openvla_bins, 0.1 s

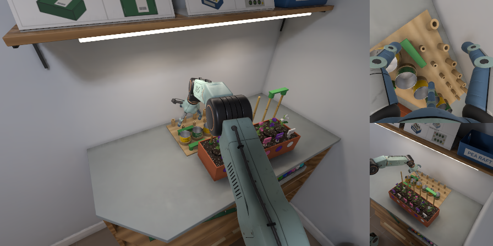R 11 -40 999, -19 48 86, 56 -66 49, 131, tips 0 -73 147, 64 37 147, -64 37 147. Base. Camera 1574, 0 -77 -63

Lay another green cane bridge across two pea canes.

128 128 128 128 128 128 234 128 128 128 128 128 128 128 128 128 128 132 128
